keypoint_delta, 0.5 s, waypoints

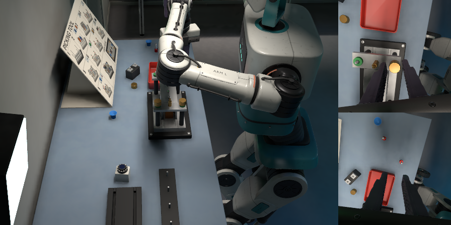R 20 753 1481, 0 100 0, 99 0 12, 32. L 47 835 1208, 0 100 0, 95 0 30, 33. Base. Camera 981, 1 65 76, 100 -2 0

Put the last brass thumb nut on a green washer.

R482519476484501493515501505 L495470490503500504497500494 B500500500
